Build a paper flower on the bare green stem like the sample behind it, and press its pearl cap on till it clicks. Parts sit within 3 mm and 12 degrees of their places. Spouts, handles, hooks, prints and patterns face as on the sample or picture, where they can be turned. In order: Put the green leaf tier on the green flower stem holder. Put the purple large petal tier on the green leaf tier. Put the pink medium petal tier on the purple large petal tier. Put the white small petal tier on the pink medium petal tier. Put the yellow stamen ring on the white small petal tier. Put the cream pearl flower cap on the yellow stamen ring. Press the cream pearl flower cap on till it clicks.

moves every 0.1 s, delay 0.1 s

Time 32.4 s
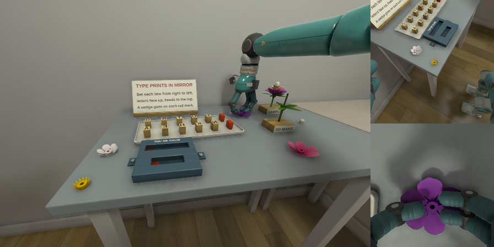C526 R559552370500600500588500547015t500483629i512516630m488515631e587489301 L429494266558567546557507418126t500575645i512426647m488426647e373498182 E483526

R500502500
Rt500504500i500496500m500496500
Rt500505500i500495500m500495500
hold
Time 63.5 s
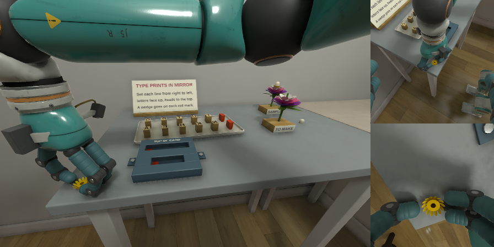C526 R456552288500600500597500477022t500480630i512519631m488520631e531492297 L429494266558567546557507418126t500575645i512426647m488426647e373498182 E483526

Rt500502500i500494500m500495500
Rt500497500m500499500
Ri500494499
Ri500494499
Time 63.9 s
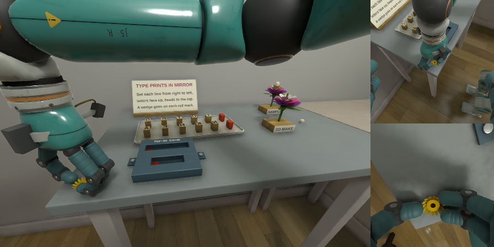C526 R456552288500600500597500477018t500480630i512514631m488516631e531492297 L429494266558567546557507418126t500575645i512426647m488426647e373498182 E483526

Ri500494499
Rt500504499i500500499m500498499
Rt500505498i500501499
Ri500500499m500497499
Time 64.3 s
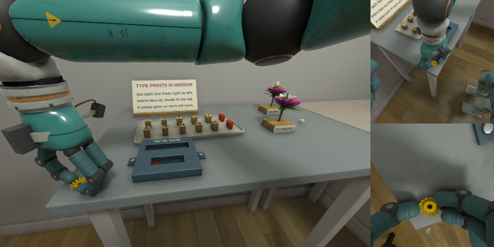C526 R456552288500600500597500477018t500479630i512511631m488516631e531492297 L429494266558567546557507418126t500575645i512426647m488426647e373498182 E483526

Rt500503499
hold
hold
R500495500
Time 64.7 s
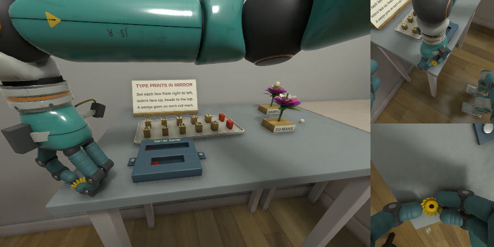C526 R456552288500600500597500477016t500481629i512512631m488515630e531492297 L429494266558567546557507418126t500575645i512426647m488426647e373498182 E483526

R502489501
R507481504500501500500
R516477507
R528476512500502500500t500502499i500498499m500498499
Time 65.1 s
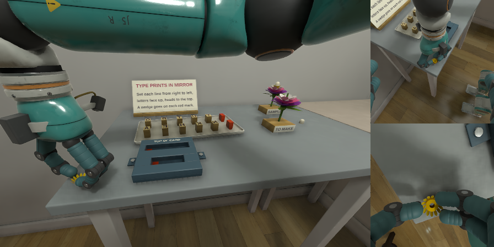C526 R459546289500600500597500476014t500482629i512511630m488515631e535488299 L429494266558567546557507418126t500575645i512426647m488426647e373498182 E483526

R539477517500503500500
R545480520500503500500i500499500
R547483520499503500500t500502500
R547485521500504499500m500497499
